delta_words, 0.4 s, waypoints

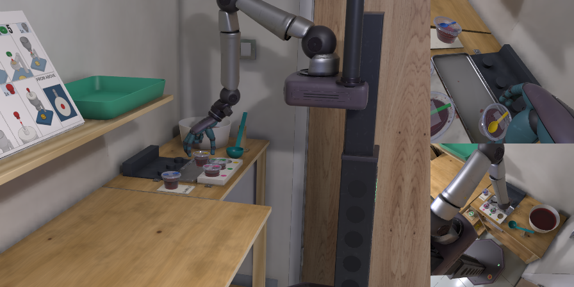R -52 593 2039, 1 100 0, -98 1 -18, 72, tips 15 3 125, 24 90 126, 6 91 125, -10 40 66, -21 39 59. Base. Camera 644, 0 26 96, 100 0 0

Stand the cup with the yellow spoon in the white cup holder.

R right 0 close 8t500504500i500496500m500494500r500500500l500500500 B500500500
